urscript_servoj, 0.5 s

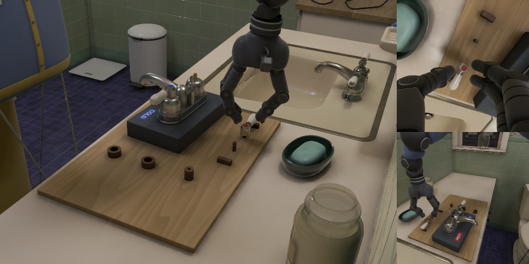R joints 121 3 -122 96 -59 31 -26, 722 117 78, -7 -3 -100, -88 -46 8, 27, tips 0 -26 176, 15 24 178, -15 24 178. Torso joints 539. Camera 1051 -683 543, -42 74 -52, 86 51 3
servoj([2.1052, 0.0545, -2.1280, 1.6717, -1.0357, 0.5486, -0.4624])
rq_move(209)
set_thumb([0.000, -0.026, 0.176])
set_index([0.015, 0.024, 0.178])
set_middle([-0.015, 0.024, 0.178])
set_torso([0.539])

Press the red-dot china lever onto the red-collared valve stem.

servoj([2.0618, 0.0479, -2.1400, 1.6707, -1.0218, 0.5053, -0.4557])
rq_move(208)
set_thumb([0.000, -0.025, 0.176])
set_middle([-0.015, 0.025, 0.178])
